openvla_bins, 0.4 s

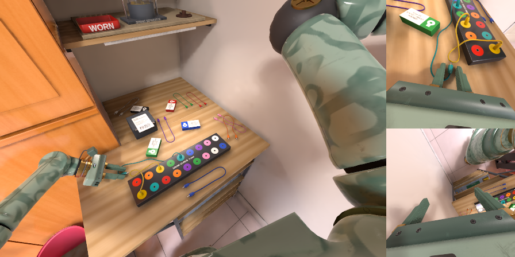R 432 24 265, 0 69 73, -94 25 -24, 110. L -299 187 613, 76 31 57, 22 71 -67, 26. Base. Head -20 47. Camera 590, 0 -69 -73

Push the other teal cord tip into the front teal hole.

128 128 128 128 128 128 255 128 128 128 128 129 127 1 128 128 128 128 128
